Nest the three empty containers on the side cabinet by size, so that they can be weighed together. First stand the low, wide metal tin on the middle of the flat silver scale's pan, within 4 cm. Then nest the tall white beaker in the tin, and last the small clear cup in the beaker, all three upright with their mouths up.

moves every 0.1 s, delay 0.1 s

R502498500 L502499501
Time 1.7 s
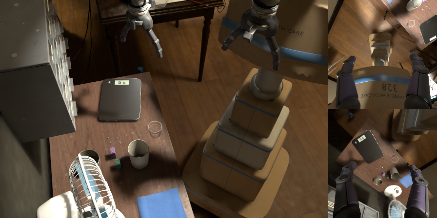C553 R479700462500600500586500449126t500426646i500574647e481612514 L557665416500600500414500551126t500575646i500426647e620595420

R502500501 L502500501
R502504501e501504499 L502504500e498506501
R502509501e502508499 L502509500e499511501
R501512500e502512499 L502513500e499516501
R501516500e501516499 L502517500e499519500
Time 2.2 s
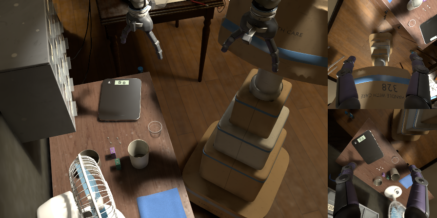C553 R479703462500600500586500449126t500426646i500574647e482615514 L557668416500600500414500551126t500575646i500426647e620599420

R502521500e500520498 L502522501e498521499
R502525501e499522497 L502525501e498523498
R502523500e499521498 L502523501e498522499
R502520500e500520499 L502521500e499521500
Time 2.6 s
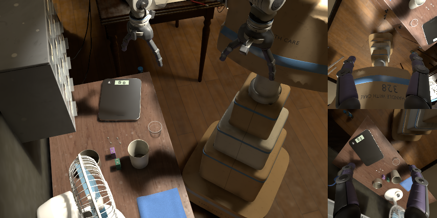C553 R479714462500600500586500449126t500426646i500574647e482624513 L557679416500600500414500551126t500575646i500426647e620607419

R502519501e500520499 L502520500e499521500
R501518501e500520499 L502518500e498521500
R501518500e500520499 L502518501e498521500
R502518500e500520499 L502518501e498521500
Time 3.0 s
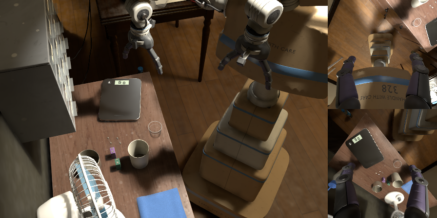C553 R479723462500600500586500449126t500426646i500574647e482632513 L557688416500600500414500551126t500575646i500426647e621616419

R502518500e500520499 L502518500e498521500
R502518500e500520499 L502519500e498521500
R502519501e500521499 L502520500e498522500
R501519501e500521499 L502521501e498522500
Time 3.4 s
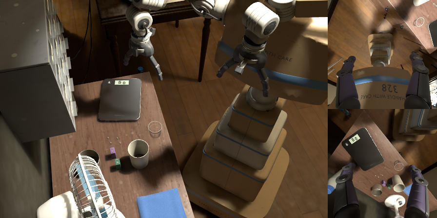C553 R479732462500600500586500449126t500426646i500574647e482641513 L557697416500600500414500551126t500575646i500426647e621625419

R501518500e500520499 L502519501e498521500
R502520500e499521498 L502520501e498522500
R502519501e499521498 L501519500e498521500
R501520501e499521499 L502521500e498522499
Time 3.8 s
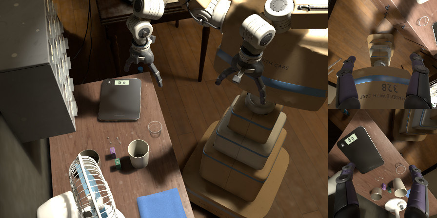C553 R479740462500600500586500449126t500426646i500574647e482649513 L557705416500600500414500551126t500575646i500426647e621633419

R501518501e500520499 L502519500e498521499
R502518500e500520499 L502518501e499521500
R502519500e499521498 L502519501e498521500
R501519501e499521498 L502520500e498522499
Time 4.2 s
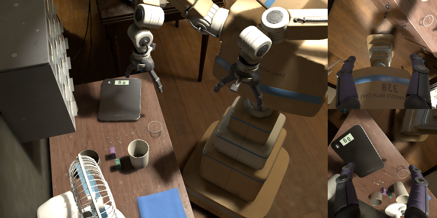C553 R479748462500600500586500449126t500426646i500574647e482658513 L557714416500600500414500551126t500575646i500426647e621642418

R501519501e499521499 L501519500e498521499
R501517500e500520499 L502518501e499520500
R502515500e501519500 L502516501e499520501
R502512501e502518500 L502512501e499520502
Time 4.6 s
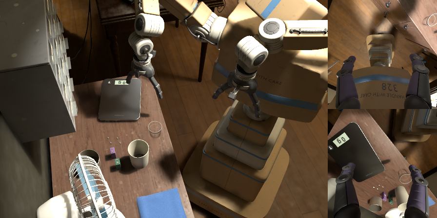C553 R479758462500600500586500449126t500426646i500574647e482666513 L557723416500600500414500551126t500575646i500426647e621650418

R501506501e502511500 L502506501e499513502
L502502501
hold
hold
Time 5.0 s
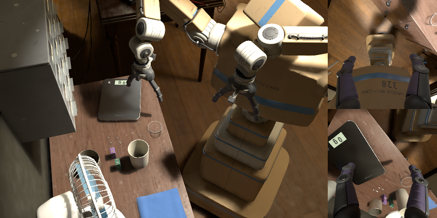C553 R479759462500600500586500449126t500426646i500574647e483669514 L557725416500600500414500551126t500575646i500426647e621653418

hold
hold
R496499493497488502500t500505500i500495500
R491498486495475504500
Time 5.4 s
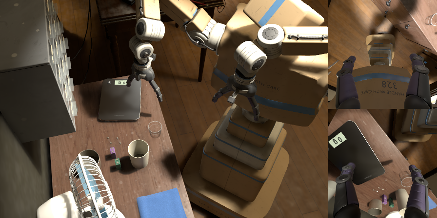C553 R477760460499600497592500460126t500428646i500571647e483669514 L557725416500600500414500551126t500575646i500426647e621653418

R488498483494469506500t500505500i500496500
R487497482494468507500t500502501i500496501
R487497482494468508500t500513503i500479504
R486497481494466509500t500504501i500492502
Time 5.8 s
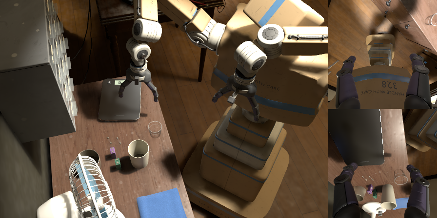C553 R472759453493599488600507500113t500434648i500564648e482670513 L557725416500600500414500551126t500575646i500426647e621653418

R487498482495467510500t500514502i500478502
R487498481495467512500t500494498i500511497
R487497481496468513500
R487497482497469513500
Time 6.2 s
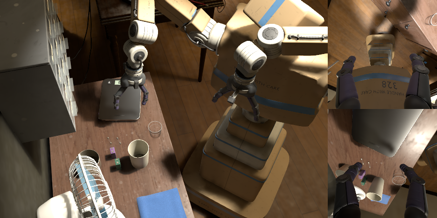C553 R465758443485596476583525550112t500434647i500563648e481671512 L557725416500600500414500551126t500575646i500426647e621653418

R486497482497468514500
R486498481498468514500i500502499
R487498482499469515500
R487498482499470516500
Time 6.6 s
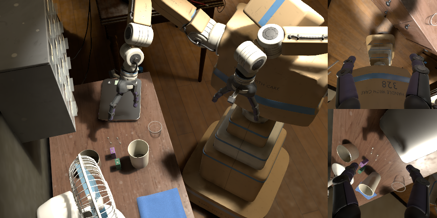C553 R458758435480592465545540580117t500433646i500567647e480672510 L557725416500600500414500551126t500575646i500426647e621653418

R487497482499470517500
R487497482499470518500
R487497482500471519500
R487498482501472520500
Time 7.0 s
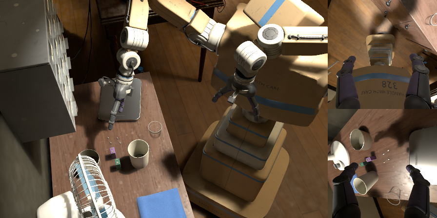C553 R452758428475586456502546589118t500433646i500567647e478673508 L557725416500600500414500551126t500575646i500426647e621653418

R487498482501473520500
R487498483501474520500
R487498482502474521500
R487499482502475522500
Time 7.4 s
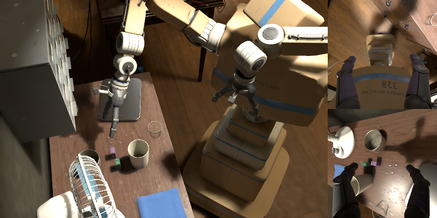C553 R445757418468578446450535579118t500433646i500567647e477675505 L557725416500600500414500551126t500575646i500426647e621653418

R488501482503476523500
R489503484503477522500
R490505484503478522500
R490508485503480521500
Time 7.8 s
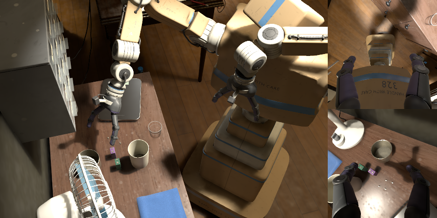C553 R440759412464571439422513561118t500433646i500567647e475677500 L557725416500600500414500551126t500575646i500426647e621653418

R491511485502487515500
R493513486501494507500
R496511490500498503500
R498506496
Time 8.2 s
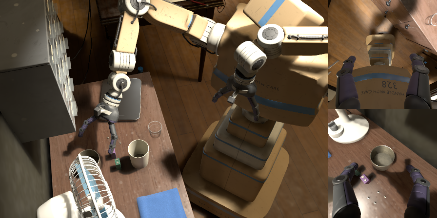C553 R437765406462567436414500551118t500433646i500567647e473681493 L557725416500600500414500551126t500575646i500426647e621653418

R500501499
hold
hold
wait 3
R502497501
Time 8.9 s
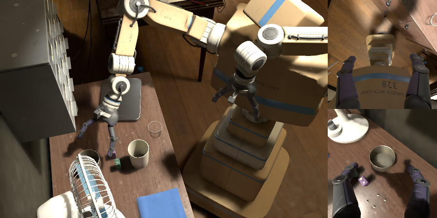C553 R436765405462567436414500551118t500433646i500567647e473682493 L557725416500600500414500551126t500575646i500426647e621653418

R503496501
R502497501
hold
hold
R498504495t500504500i500497500
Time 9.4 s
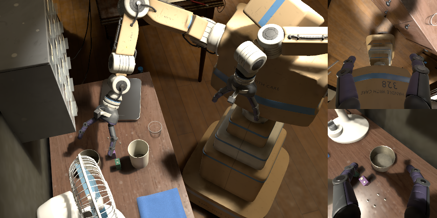C553 R437765406462567436414500551118t500433646i500567647e473682493 L557725416500600500414500551126t500575646i500426647e621653418

R495511489t500506500i500495500
R492516484i500495500
R491518483i500495500
R492516484i500496500
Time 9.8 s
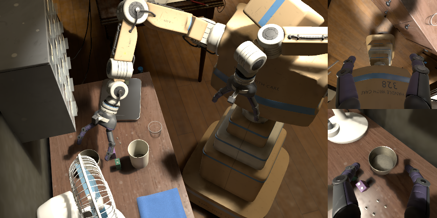C553 R433772399462567436414500551106t500439646i500561647e472687485 L557725416500600500414500551126t500575646i500426647e621653418

R494512488t500501500
R497507492t500502500
R498503496i500494501e497510497
Rt500511501i500481501e497507502
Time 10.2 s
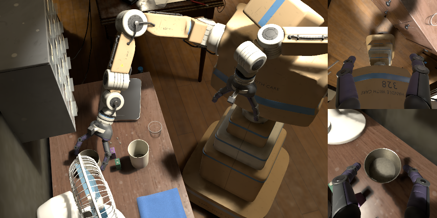C553 R431776395462567436414500551102t500440647i500559647e471691480 L557725416500600500414500551126t500575646i500426647e621653418

Rt500503500i500494500
R502498500t500499499i500505499
Rt500495499i500511499
hold
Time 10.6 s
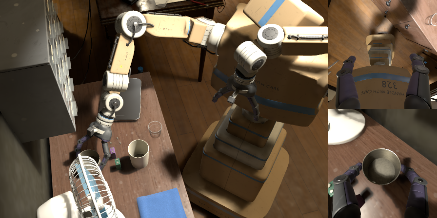C553 R430777395462567436414500551093t500443646i500553647e470692481 L557725416500600500414500551126t500575646i500426647e621653418

hold
Rt500509500i500496500
Rt500508500
Rt500505500i500495500
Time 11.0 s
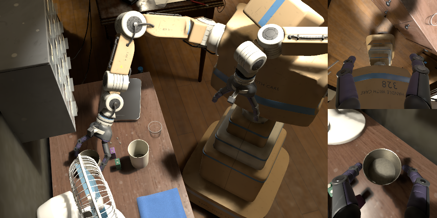C553 R430777395462567436414500551090t500448646i500555647e470692481 L557725416500600500414500551126t500575646i500426647e621653418

Ri500495500
Ri500495500
Rt500501500i500495500
Rt500502500i500495500
Rt500503500i500495500
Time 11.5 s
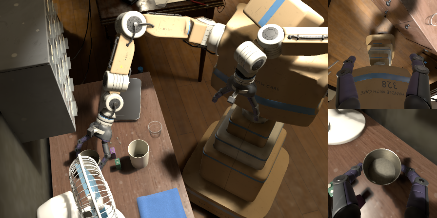C553 R430777395462567436414500551080t500450646i500547647e470692481 L557725416500600500414500551126t500575646i500426647e621653418

Rt500504500i500495500
Rt500501500i500498500
Rt500504500i500492500
Rt500506500i500489500
R501493501
R502485501t500508500i500489499
R508475502500497500500t500509500
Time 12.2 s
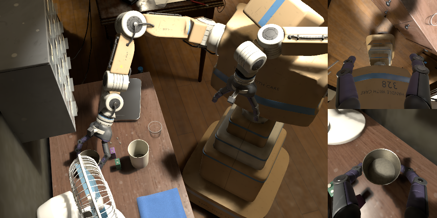C553 R430774395462567436414500551078t500450646i500545647e471690482 L557725416500600500414500551126t500575646i500426647e621653418

R518466505500494500500
R524464513500491500500
R527469524500488500500
R524478537501486500500
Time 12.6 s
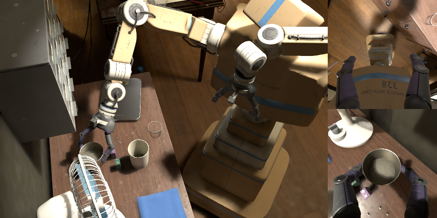C553 R439761401470567432408500540078t500451646i500545647e473682494 L557725416500600500414500551126t500575646i500426647e621653418

R516489546501486500500
R511495551500485499500
R509498552500485499500 L501499500
R509499551500485500500
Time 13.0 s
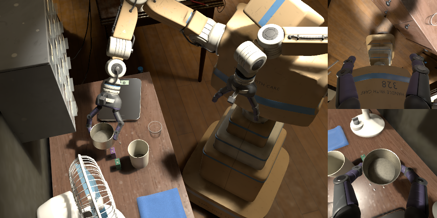C553 R444758418483567427403500523078t500451646i500545647e474685519 L557725416500600500414500551126t500575646i500426647e621653418

R509500551501485500500e515503540
R508501550501486500500e520474512
R507500551501486500500e520455485
R506498546500488500500e514462473
